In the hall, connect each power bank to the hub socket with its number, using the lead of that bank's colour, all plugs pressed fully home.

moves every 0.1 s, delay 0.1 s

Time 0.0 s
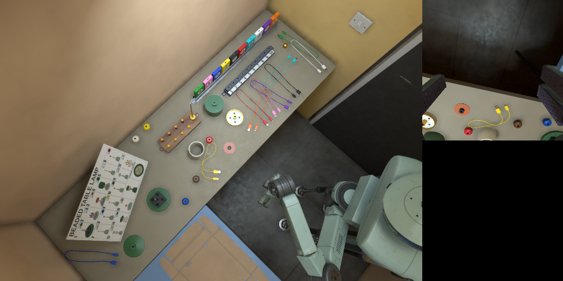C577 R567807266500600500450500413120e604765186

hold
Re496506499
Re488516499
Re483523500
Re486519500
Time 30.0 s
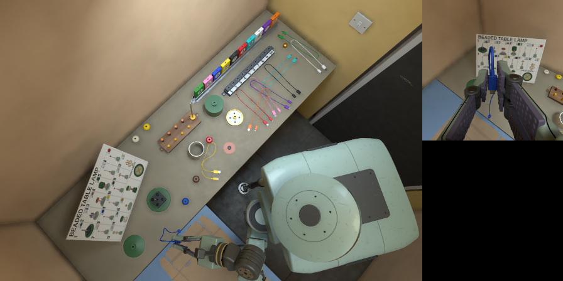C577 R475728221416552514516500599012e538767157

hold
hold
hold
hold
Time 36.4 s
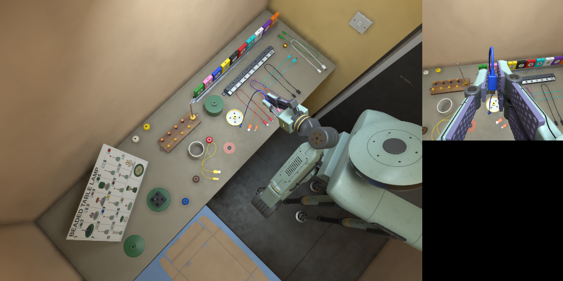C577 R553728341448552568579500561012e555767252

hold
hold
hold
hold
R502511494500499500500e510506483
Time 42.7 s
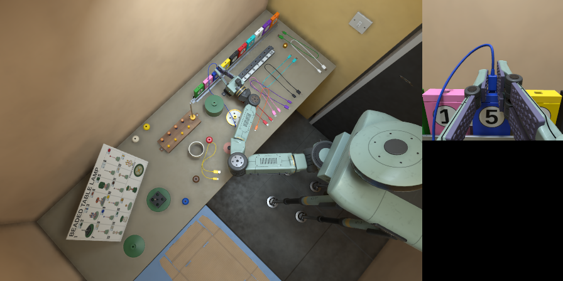C577 R513827424428489569569500572012e533816296

hold
hold
hold
R499509501
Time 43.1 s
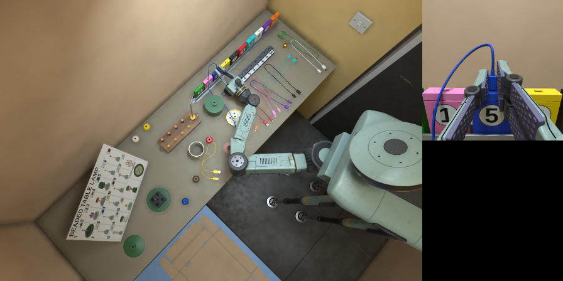C577 R513827424428490569569500572012e533816296

R499502501496500497512
R500501500
hold
hold
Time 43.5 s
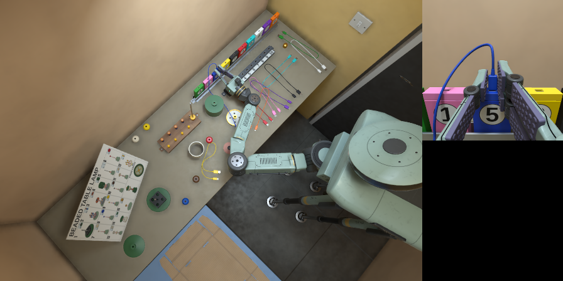C577 R512827424428493569569500572019e533814296

R501501502500501499500
hold
R500500501499500499500
R499498501496500496500
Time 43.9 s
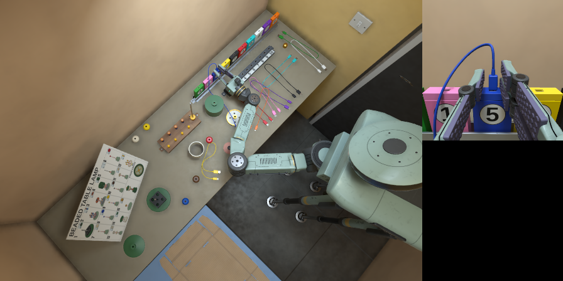C577 R512827424428494569570500572024e533813296

R498497501494500494500
R498497500496500496500
hold
hold
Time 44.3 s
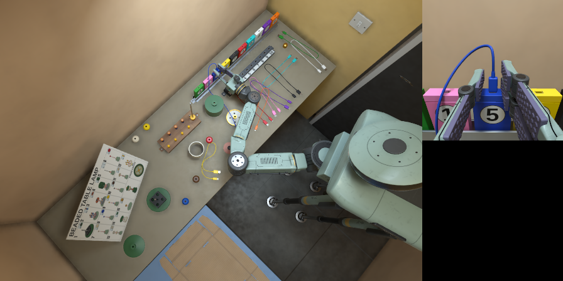C577 R512826424428503570570500572024e533809296

R500500500500500500476
hold
hold
hold
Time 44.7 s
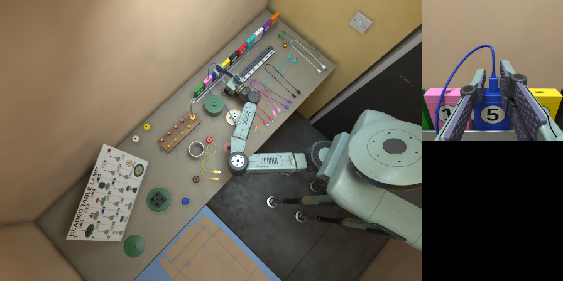C577 R512826424428503570570500572014e533809296

hold
hold
hold
hold
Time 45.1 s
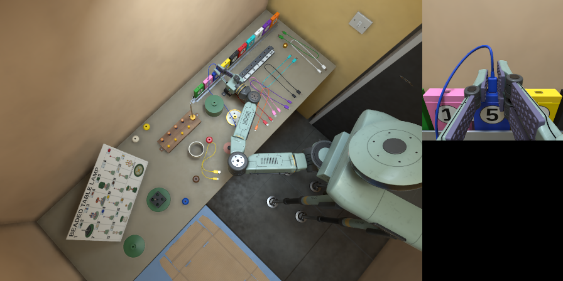C577 R512826425428503570570500572012e533809296

hold
hold
R500504500499500499500
R500508500
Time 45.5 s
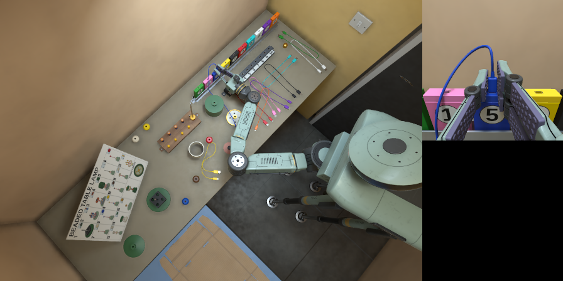C577 R512826425428503570570500572012e533809296

R500513500498500498500
R499516500e500499502
R499517500497500497500e500498502
hold
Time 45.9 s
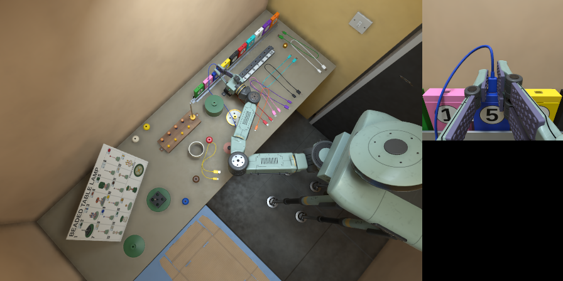C577 R512826425428501570570500572012e533809296

hold
R499520500496500496500
R499523500
hold
R499523500
R499523500
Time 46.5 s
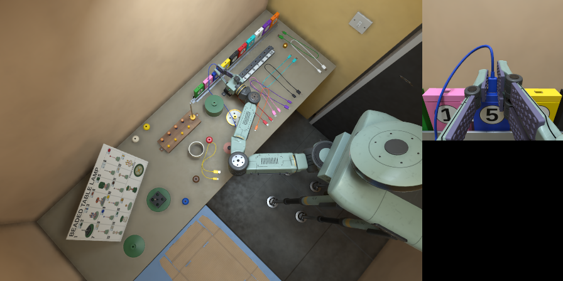C577 R512827424428500570570500572012e533810296

hold
R499524500
R499526500494500495500
R499528500494500494500
R499529500
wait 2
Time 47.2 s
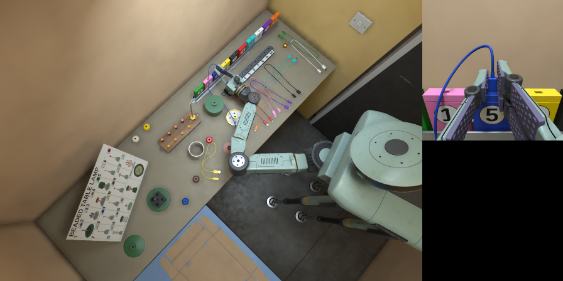C577 R512827424429500570570500571012e533810296

R499514500495500496500
R499502500497500497500
R499499500498500498500
hold
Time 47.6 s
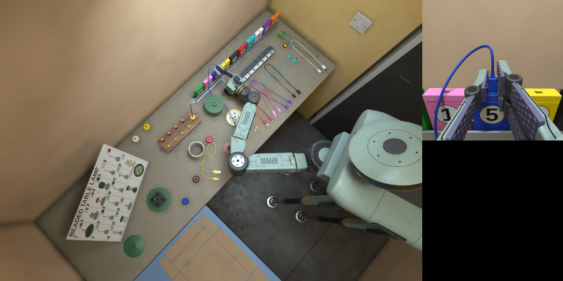C577 R512826425429502570570499571012e533809296

hold
R500499499500499500512
hold
hold
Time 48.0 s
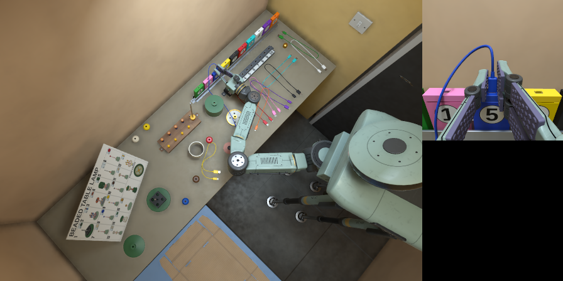C577 R512826424428503569569499572016e533808296

R500500500
hold
hold
R505499495
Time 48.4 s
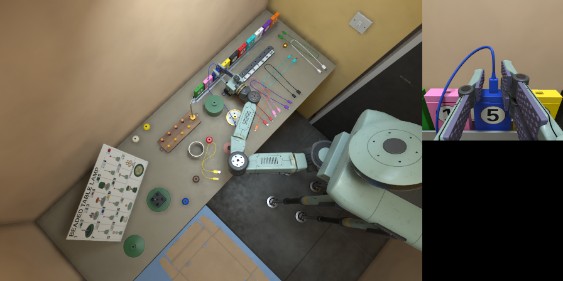C577 R512826424428503569569499572024e533808296

R515496486
R521493480496500498503
R522492479490500494500
R523492477485501491500
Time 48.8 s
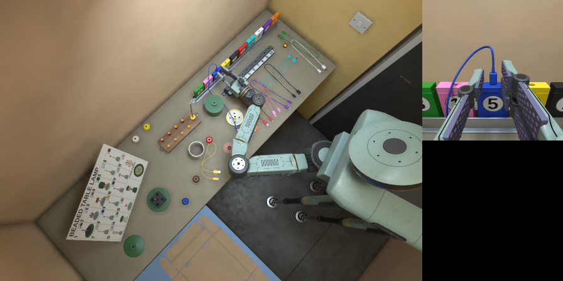C577 R520823417428510569570502572027e533803291

R523493476483501489500
R522494476484501489500
R521496475484501490500
R520498473483501489500
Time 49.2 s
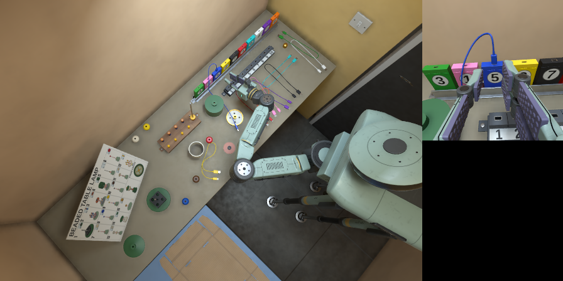C577 R529821406433537565572508569027e536786284

R518500471483501489500
R514503469484502489500
R511506468484502489500
R509508468484502489500e506501478
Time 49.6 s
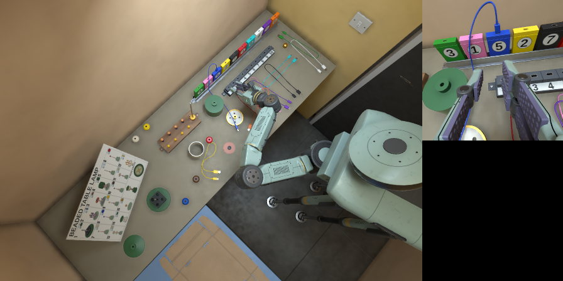C577 R536822392443562554575513565027e541774275

R508509468485503488500e505509480
R505511467484503488500
R505511467484503488500
R505511468485503488500
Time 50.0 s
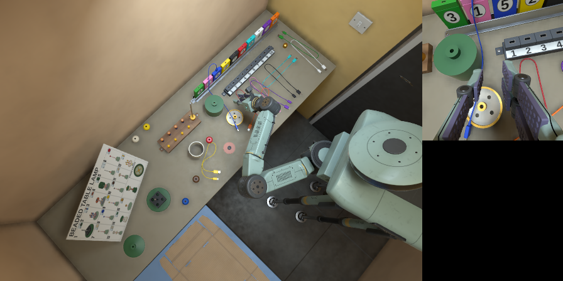C577 R539826378457581540580514558027e544775266

R504512467485503488500
R503512467485503488500
R503513467485503487500
R503513468486504487500
